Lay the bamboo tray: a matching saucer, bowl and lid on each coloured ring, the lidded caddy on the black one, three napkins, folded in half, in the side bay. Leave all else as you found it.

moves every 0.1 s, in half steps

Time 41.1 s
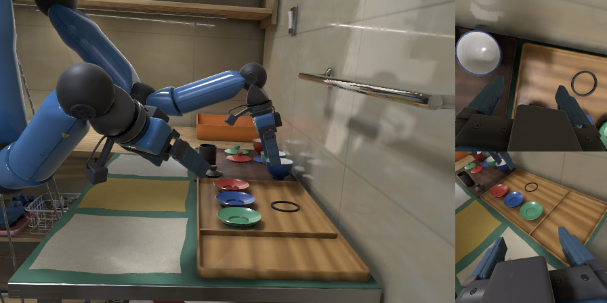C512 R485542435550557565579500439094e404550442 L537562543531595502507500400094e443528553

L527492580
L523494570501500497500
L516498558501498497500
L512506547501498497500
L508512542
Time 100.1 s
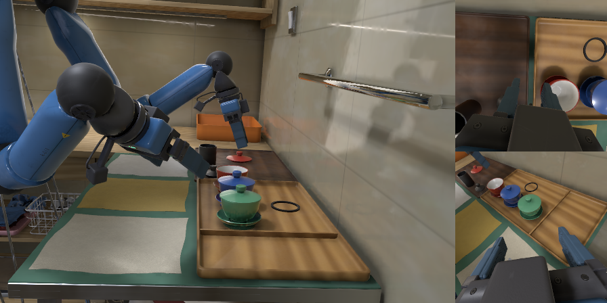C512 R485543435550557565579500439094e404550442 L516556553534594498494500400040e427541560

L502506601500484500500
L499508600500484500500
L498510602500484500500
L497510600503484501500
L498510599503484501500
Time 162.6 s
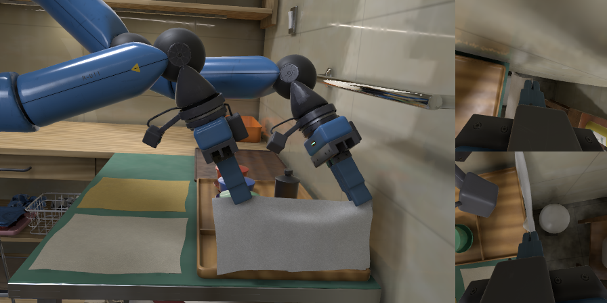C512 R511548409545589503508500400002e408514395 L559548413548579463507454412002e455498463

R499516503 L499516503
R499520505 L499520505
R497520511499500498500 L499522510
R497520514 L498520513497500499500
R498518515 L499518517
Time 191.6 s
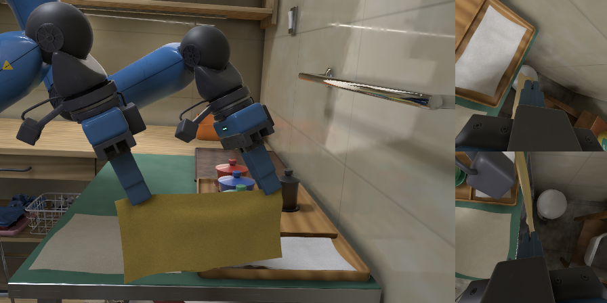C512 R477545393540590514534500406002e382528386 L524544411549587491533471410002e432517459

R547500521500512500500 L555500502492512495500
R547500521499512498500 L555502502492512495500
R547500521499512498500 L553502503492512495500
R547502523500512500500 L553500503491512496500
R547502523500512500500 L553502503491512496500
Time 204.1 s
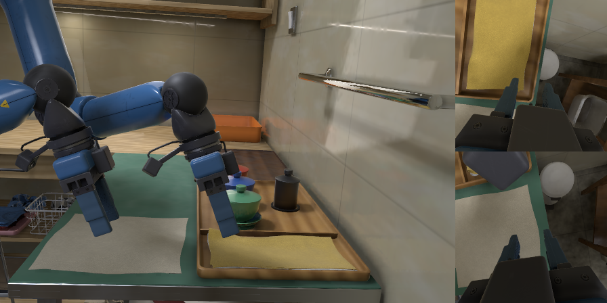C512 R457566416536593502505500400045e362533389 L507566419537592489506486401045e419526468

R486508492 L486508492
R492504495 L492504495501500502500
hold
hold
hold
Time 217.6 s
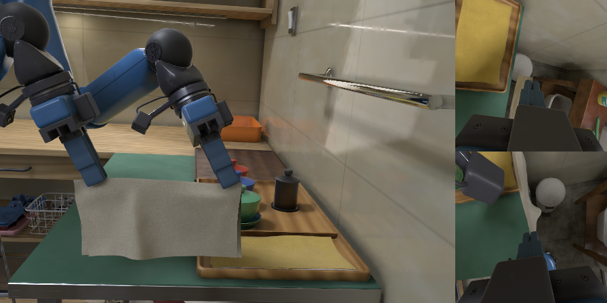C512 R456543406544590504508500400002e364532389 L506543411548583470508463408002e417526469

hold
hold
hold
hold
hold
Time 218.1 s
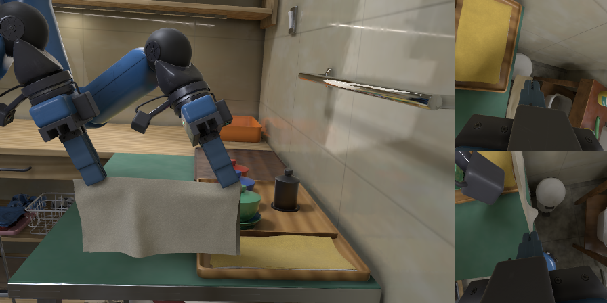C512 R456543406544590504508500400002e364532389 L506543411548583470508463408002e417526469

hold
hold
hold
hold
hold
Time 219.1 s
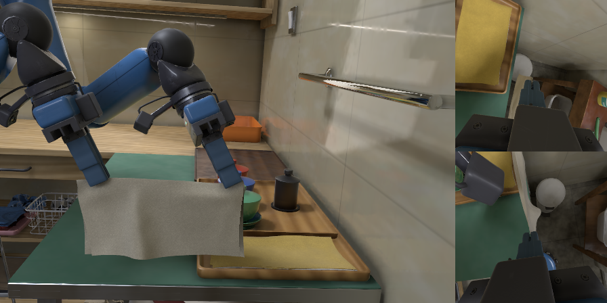C512 R458543406544590504508500400002e366532389 L508543411548583470508463408002e419526469

R534500498 L537500499497498499500
R542500496500498500500 L544500499
R546500496 L548500499497500499500
R550500498 L551500500497500499500
R553500499 L554500501497498499500
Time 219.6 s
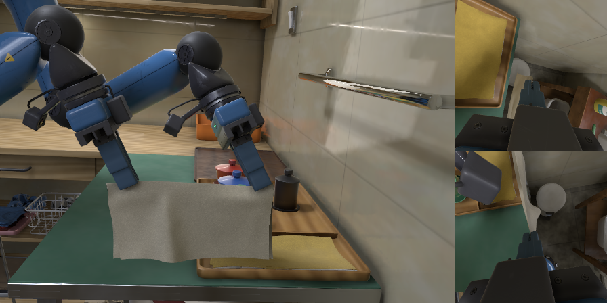C512 R470544405543590504509500400002e376530391 L520543410548582469508461408002e427522466

R553500499 L554500501497498499500
R553500499 L554502501496500498500
R554502501500498500500 L553502503496500498500
R552502502 L553502503
R551502504 L553502503497498499500
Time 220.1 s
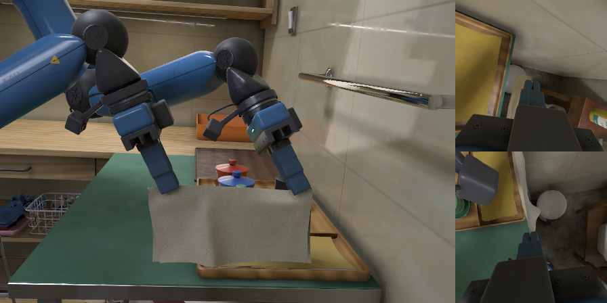C512 R485544405543590504510500400002e389526392 L535544411548581467509458409002e437516464

R551504504 L553502503496500498500
R551504504 L552504506496500498500
R552504506 L552504506497500499500
R549504508499502498500 L551504507496500500500
R546506510 L547506509495502499500
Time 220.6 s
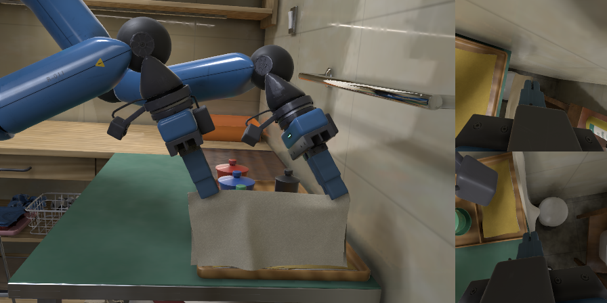C512 R500546407543590504509500400002e400520393 L550546412548580465509455411002e448507463

R539506511 L540506509
R531504509500502500500 L533504508
R523504507 L524504505497500499500
R514504508 L515502502
R508500505 L508500502499500498500
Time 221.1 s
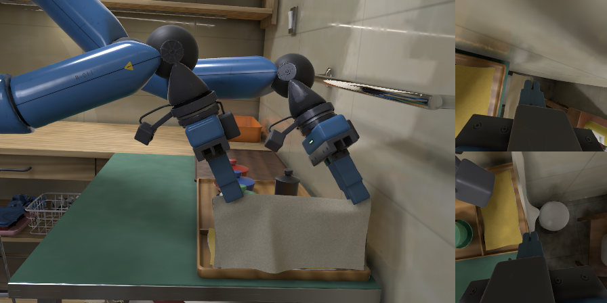C512 R508547409544590503508500400002e406515395 L558547414548579462508453412002e455500464

hold
hold
hold
hold
hold
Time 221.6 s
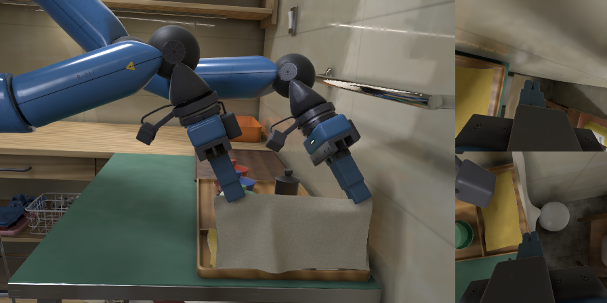C512 R509547409544590503508500400002e407515395 L558547414549579462507453412002e455500464

hold
hold
R498506501 L500506500
R499514503 L501516502
R499520505499500498500 L500520504
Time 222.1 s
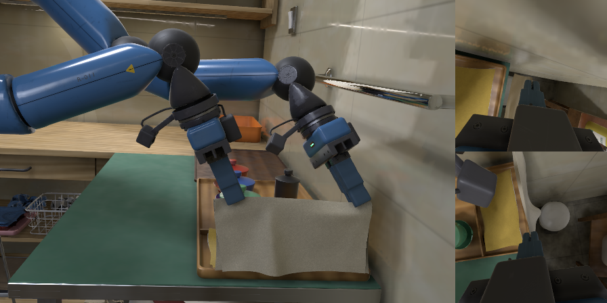C512 R509549409544590503508500400002e406515395 L559549414549579462507453412002e455500464

R498522508 L499522510
R498520513499500498500 L499520514
R498518515 L499516517
R497514518499500498500 L498514520
R497510523 L498512520
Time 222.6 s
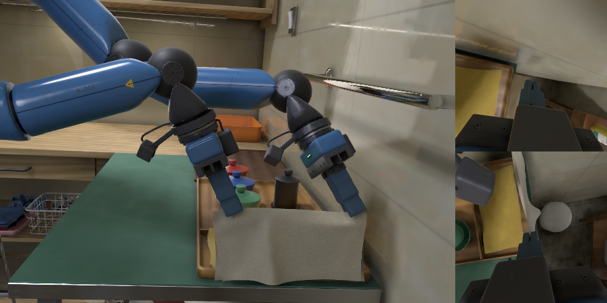C512 R508555413545589502508499400002e405516397 L558554418549579462507453412002e454502466

R495508524497500499500 L499510522497502499500
R497508523 L500508523
R498508524497500499500 L500506523
R496506525 L497506523
R497506523498500501500 L498508524
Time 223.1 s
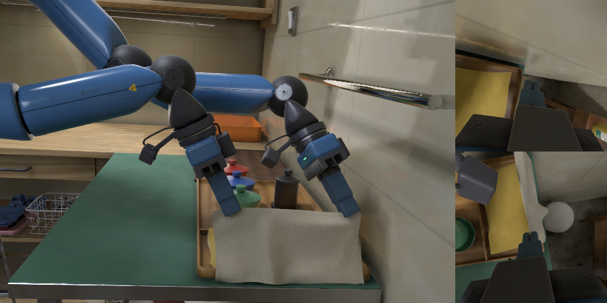C512 R508557420546589500508497400002e404516400 L558557424548578461506452413002e453504469

R497508523496500500500 L498510524
R497508523 L499510522497500499500
R496510521497500499500 L499510522
R496512521 L499512522
R496512521497500499500 L499512522
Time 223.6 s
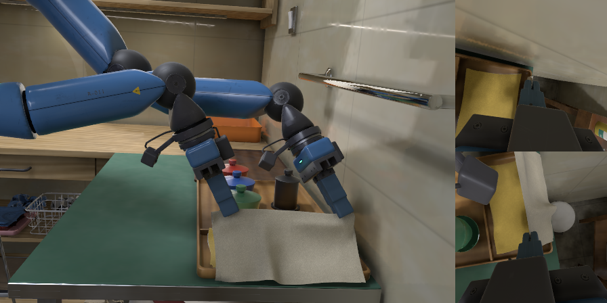C512 R507560426546589498508494400002e405515403 L557560430548578460506451413002e452506473

R496512521496500500500 L498514520
R496514521 L498514520497500499500
R498514520498500501500 L500514519
R498514520497500499500 L500514519
R497514518496500500500 L500514519
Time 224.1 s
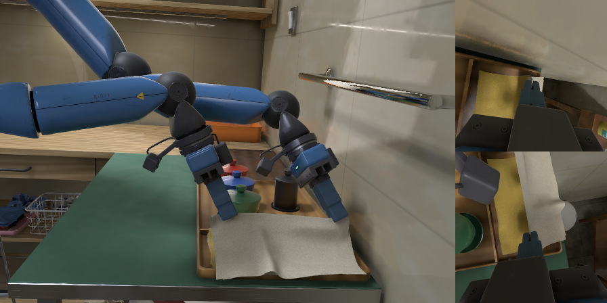C512 R507564431546589495508491401002e405514406 L557564436548577459506450414002e451508476

R497516518496500500500 L498516520
R497516518 L500516519497498499500
R495516519497500499500 L499516517
R497514518496500500500 L499516517
R497514518496500500500 L500516519
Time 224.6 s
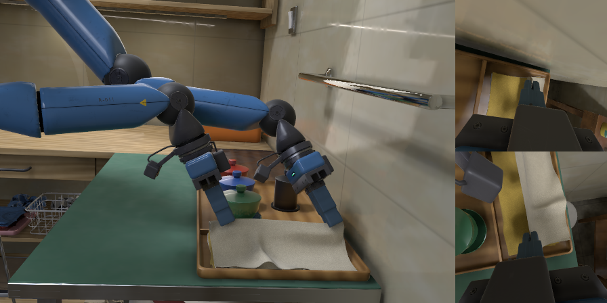C512 R507569436546588492508487401002e406512409 L557569441549577458507449414002e451508478

R498514520497500499500 L500514519499500498500
R497516518497500499500 L500514519497500499500
R497516518496500500500 L500516519
R497514518496500500500 L500514519
R495514519496500500500 L500514519499500498500
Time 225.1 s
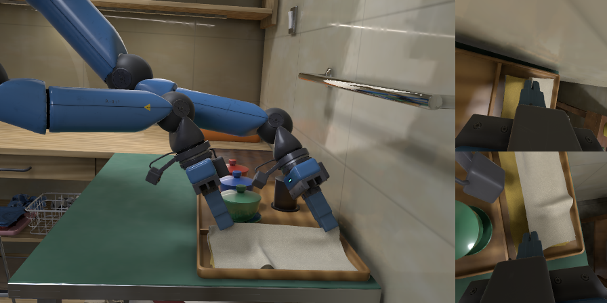C512 R506573442546588489507484402002e408509413 L556573446549576457507448415002e451508481

R497514518 L499516517
R498512515497500499500 L499514514
R497510514 L500508512
R498506508498500501500 L500504507498500501500
hold
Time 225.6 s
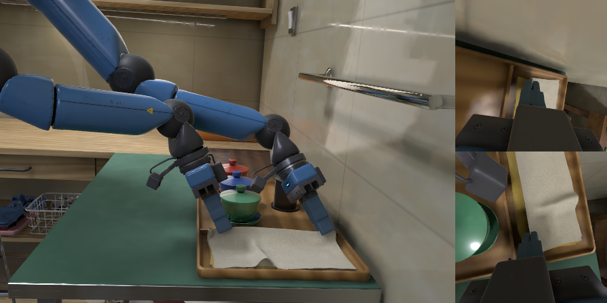C512 R506576446547587487507481402002e410506417 L556577450548576456506447415002e452508482

hold
hold
R497500502 L499500503
R497502507497500499500 L499502505
R498502508 L500502507
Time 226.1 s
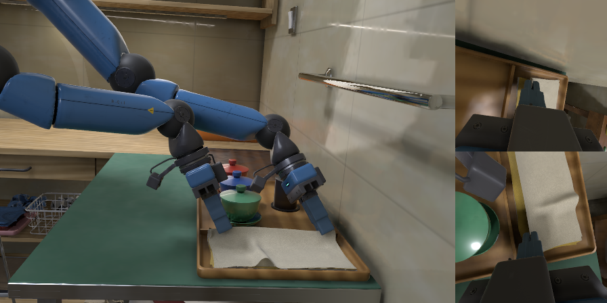C512 R506577446547587486508480402002e410506417 L556577451548576456507447416002e452508483

R498500508497500499500 L500502507
R499500505498500501500 L500500504
hold
hold
L500500500
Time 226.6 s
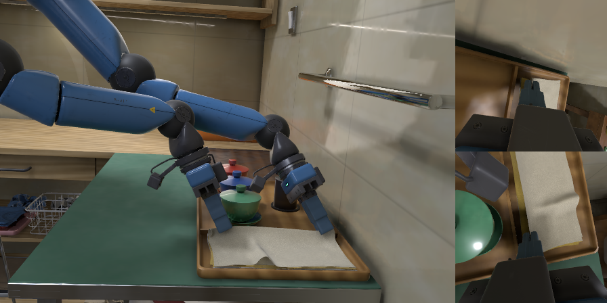C512 R506577447547587485508479402002e411504419 L556577452548576456507447416002e452508483

R497500499500500500514 L500500500500500500514
hold
hold
R500498500
hold
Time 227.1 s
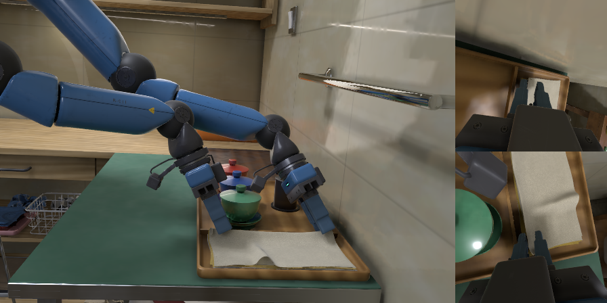C512 R506577447547587485508479402016e411505419 L556577452548576456507447416016e452508483

hold
R500498500
hold
R500498500
hold
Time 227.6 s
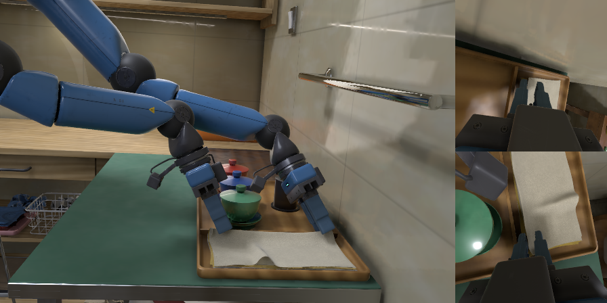C512 R506577447547587485508479402016e411505419 L556577452548576456507447416016e452508483

hold
R499492503 L499492503502500499500
R500484507 L499484505
R498478508503500501500 L498480508503500501500
R497476507504500500500 L498474508503500501500
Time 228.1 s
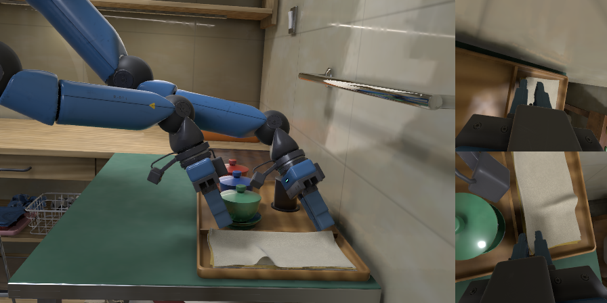C512 R506574448546587486508480402016e410505419 L556574453548576457507448415016e450509484

R497474502504500500500 L495472503504500500500
R493474497505500501500 L493474497
R493474492507500500500 L493474492
R492476491507500500500 L492474491503500501500
R489476490505500501500 L489476490
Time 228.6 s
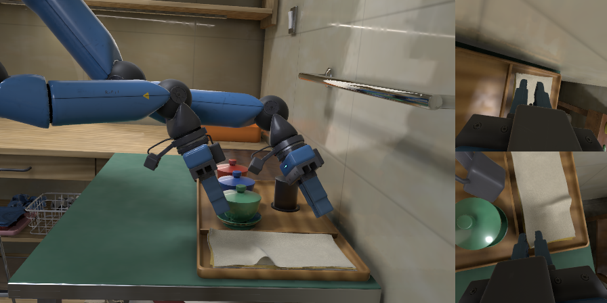C512 R504567448546588491508486401016e406510415 L554567452548578460507451413016e447512483

R491476489504500500500 L488476488503500501500
R491478489504500500500 L489478490
R490480487505500501500 L491480489502500499500
R491484489 L492482491
R494486494503500501500 L495486491503500501500
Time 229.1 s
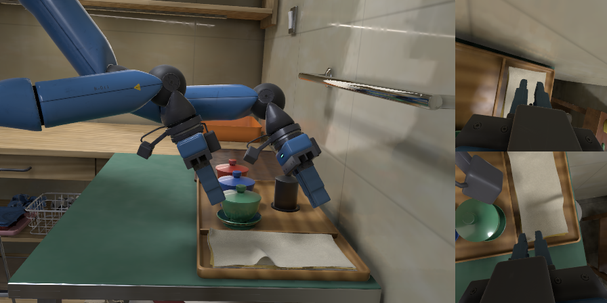C512 R501561445546589495508490401016e403514412 L551561449549578461507452412016e444515482

R496492498 L497492495
hold
hold
R500500500
R499500498500500500503 L498498501500502500503
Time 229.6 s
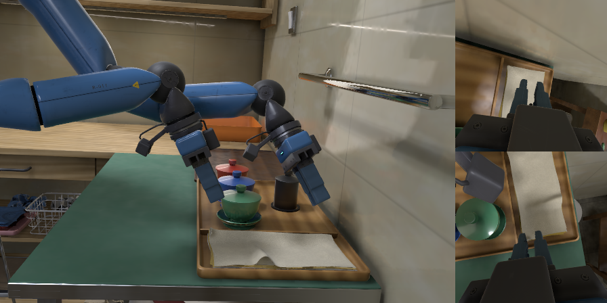C512 R501560444546589496508491401016e403514411 L551560449548579462507453412016e444515481

R495496496 L490492503502504499500
R492492491502500499505 L481486504502504499507
R486488485502502499500 L469478507504508500500
R482484481502502499505 L459468510507512500506
R477480477 L452464513508514502500
